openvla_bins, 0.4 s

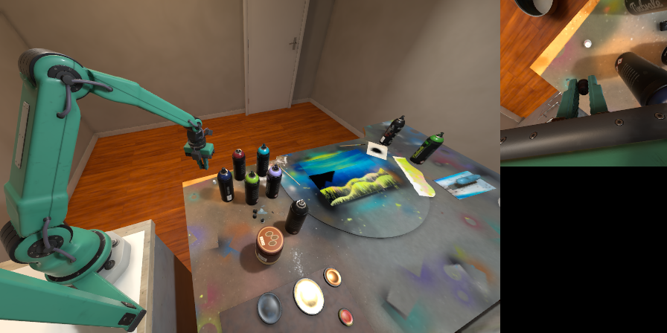R -210 -1 775, 0 71 71, 99 12 -12, 15. Camera 1499, 0 -71 -71

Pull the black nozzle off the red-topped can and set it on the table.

128 176 175 129 127 128 1
